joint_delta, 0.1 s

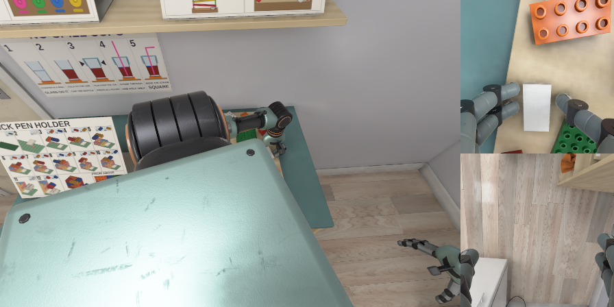R joints 64 -17 2 -6 -67 -67, 623 -43 886, -1 4 -100, 11 99 4, 126, tips 0 -75 146, 12 74 147, -12 74 147. L joints -2 40 80 41 -79 -11, 405 500 826, 2 0 -100, -100 7 -3, 40, tips 0 29 145, 12 -27 147, -12 -28 147. Torso joints 831. Base. Head 71 55. Camera 78 70 1581, 18 53 -82, 94 -33 0

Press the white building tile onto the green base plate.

R501500498500501500500i500500500m500500500 L493514520512491512501t500501500i500500500m500500500 B500500500
